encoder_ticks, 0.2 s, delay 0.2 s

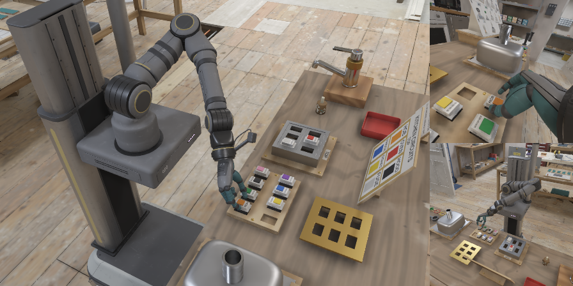R joints -84 66 -78 140 74 17 57, 432 -68 51, 54 -1 -84, -1 -100 0, 17, tips 13 19 104, 13 60 106, 5 36 62. Torso joints 472. Base. Camera 671 -627 787, -36 66 -66, 89 45 -4
1091,2802,1165,3638,2895,2236,2700,17,13,19,104,13,60,106,5,36,62,472,0,0,2048

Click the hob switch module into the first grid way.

1107,2795,1199,3634,2918,2210,2691,17,13,18,104,13,60,106,5,37,61,472,0,0,2048
